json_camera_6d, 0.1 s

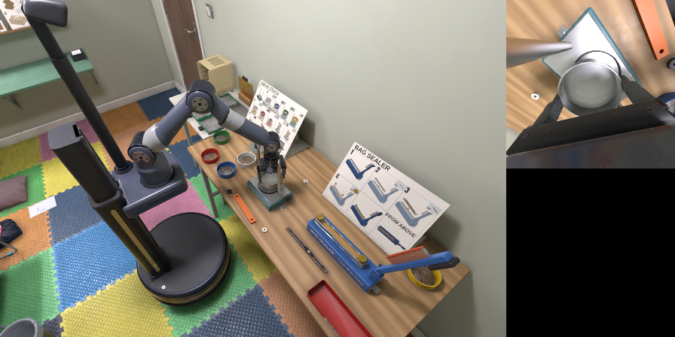R 89 43 1269, 5 69 72, -98 16 -8, 103. Base. Camera 1051, -6 -69 -72
{"arm": {"position": [0.089, 0.043, 1.269], "rotation": [0.168, 0.708, -0.686, -0.984, 0.159, -0.077], "gripper": 0.103}, "base": [0.000, 0.000, 0.000]}

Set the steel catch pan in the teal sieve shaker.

{"arm": {"position": [0.076, 0.049, 1.266], "rotation": [0.147, 0.707, -0.692, -0.988, 0.144, -0.063], "gripper": 0.090}, "base": [0.000, 0.000, 0.000]}
